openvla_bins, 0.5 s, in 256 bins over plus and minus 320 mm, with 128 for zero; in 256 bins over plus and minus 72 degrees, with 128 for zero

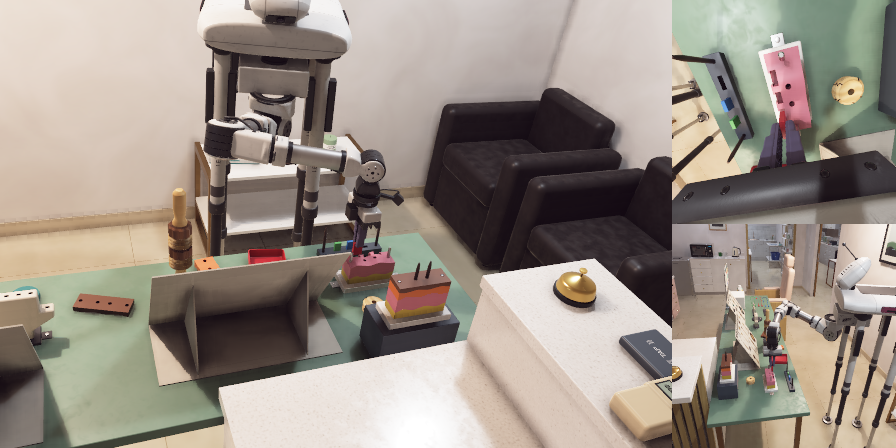R 60 44 1654, -12 83 54, 35 55 -76, 7. Base. Camera 1061, 12 -83 -55

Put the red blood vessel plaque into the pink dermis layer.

128 131 130 128 128 128 1 128 128 128
